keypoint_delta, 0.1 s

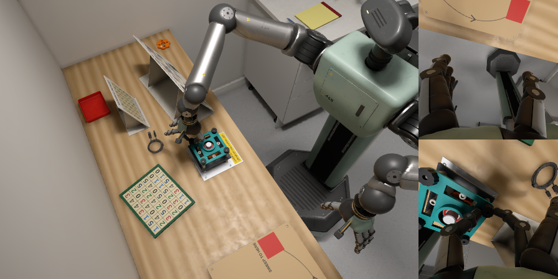R -116 1100 662, -4 100 2, -91 -4 40, 21, tips 0 -21 145, 23 103 128, 0 17 148, -23 103 128. L 368 944 258, 0 100 0, -61 0 80, 126, tips 0 76 145, 23 -74 147, 0 -74 147, -23 -74 147. Base. Camera 1222, -3 86 51, 100 4 0

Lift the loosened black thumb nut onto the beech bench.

R500499500486500505514501493t500503501i500500500m500493498r500500500 L500500500
